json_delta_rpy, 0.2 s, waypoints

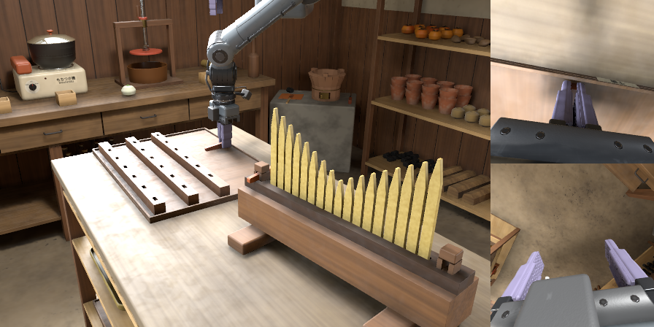R 397 -431 1193, 0 0 -100, 0 -100 0, 94. L 90 510 902, 0 0 -100, -71 70 0, 8. Base. Camera -280 1746 1376, 22 -89 -39, -97 -24 -1

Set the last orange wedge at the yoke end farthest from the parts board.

{"right": {"position": {"x": 0.0, "y": 0.0, "z": 0.1}}, "left": {"position": {"x": 0.0, "y": 0.0, "z": 5.5}, "rotation": {"roll": 0.0, "pitch": -0.1, "yaw": -0.1}, "grip": 0.00}, "base": {"forward": -0.1, "left": 0.1, "turn_left": 0.0}}
